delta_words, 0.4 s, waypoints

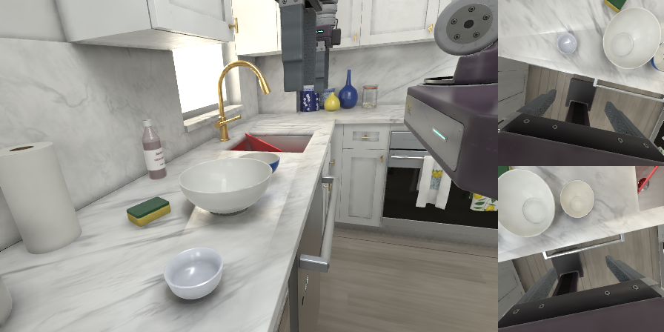R 194 51 752, 0 100 0, 35 0 94, 110. L 78 16 416, 0 100 0, 35 0 94, 110. Camera 347, -3 33 94, 100 8 0

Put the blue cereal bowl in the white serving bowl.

R left 5 down 8 away 7 tipnear 1 cw 2 tipleft 1 close 22 L right 0
